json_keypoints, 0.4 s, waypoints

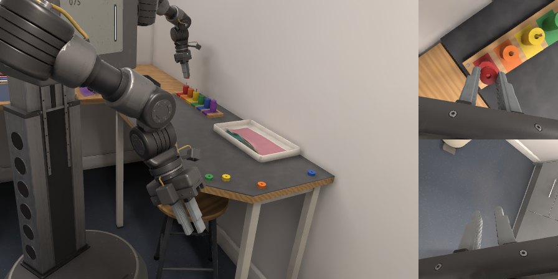R 608 -178 90, 52 5 -85, 84 10 53, 21. L -100 824 116, 25 7 -97, 26 -97 0, 25. Base. Camera 918 -718 563, -44 81 -40, 85 51 10
{"right": {"points": [545.6, -184.3, 192.4, 591.1, -179.7, 79.7, 625.6, -175.7, 101.1]}, "left": {"points": [-130.2, 816.2, 232.1, -94.4, 802.7, 116.1, -105.9, 846.2, 116.2]}, "base": [0.0, 0.0, 0.000]}

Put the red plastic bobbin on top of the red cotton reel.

{"right": {"points": [545.6, -184.3, 192.5, 591.2, -179.7, 79.7, 625.7, -175.8, 101.2]}, "left": {"points": [-132.1, 816.9, 219.4, -97.5, 808.1, 103.5, -106.5, 842.2, 103.5]}}
